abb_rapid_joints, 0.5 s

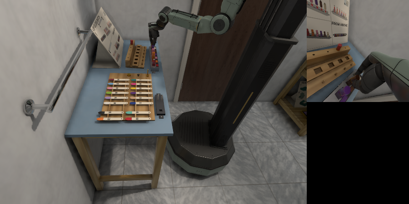R joints 25 2 88 -22 -60 39, 521 -257 859, 0 0 -100, 54 -84 0, 5, tips 19 39 148, 22 73 150, 8 54 76, -14 51 67. Torso joints 816. Base. Camera 328 938 1415, 9 -71 -69, -98 -18 6
MoveAbsJ [24.7,2.2,88.0,-21.8,-59.7,38.8], vmax, fine, tool0;
g_MoveTo 4.9;
Set_thumb [18.8,39.4,148.1];
Set_index [21.7,72.7,149.6];
Set_middle [8.3,54.2,76.1];
Set_ring [-13.7,50.8,67.4];
Set_torso [815.5];
Set_base [0.0,0.0,0.0];

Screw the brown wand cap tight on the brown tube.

MoveAbsJ [17.2,10.3,77.6,-36.3,-80.1,80.1], vmax, fine, tool0;
g_MoveTo 0.0;
Set_thumb [22.2,53.9,144.1];
Set_index [23.4,59.9,145.2];
Set_middle [8.3,54.3,76.2];
Set_ring [-13.7,51.8,67.5];
Set_base [0.2,0.0,0.0];
